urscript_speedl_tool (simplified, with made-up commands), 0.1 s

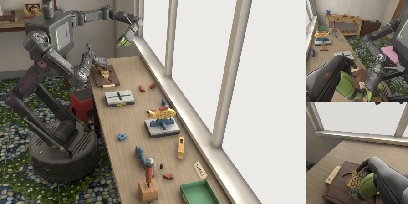R -334 1047 2112, -16 79 59, 96 -1 29, 33, tips 16 14 124, 16 79 126, 6 45 63, -10 43 56, -22 42 51. L -211 855 2078, -70 70 -10, -13 2 99, 43, tips 15 -7 124, 15 -87 125, 6 -43 74, -10 -40 66, -21 -39 59. Base. Camera 1105, 2 54 84, 100 -4 0

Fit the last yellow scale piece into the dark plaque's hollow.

right: speedl(in_tool([-0.012, 0.043, 0.007, 0.04, -0.07, 0.03]), a=5)
right: rq_move(208)
right: set_thumb([0.000, 0.000, 0.000])
right: set_index([0.000, 0.000, 0.000])
right: set_middle([0.000, 0.000, 0.000])
right: set_ring([0.000, 0.000, 0.000])
right: set_little([0.000, 0.000, 0.000])
left: speedl(in_tool([0.000, 0.000, 0.000, 0.00, 0.00, 0.00]), a=5)
left: rq_move(141)
left: set_thumb([0.000, 0.000, 0.000])
left: set_index([0.000, 0.000, 0.000])
left: set_middle([0.000, 0.000, 0.000])
left: set_ring([0.000, 0.000, 0.000])
left: set_little([0.000, 0.000, 0.000])
set_base([0.000, 0.000, 0.00])
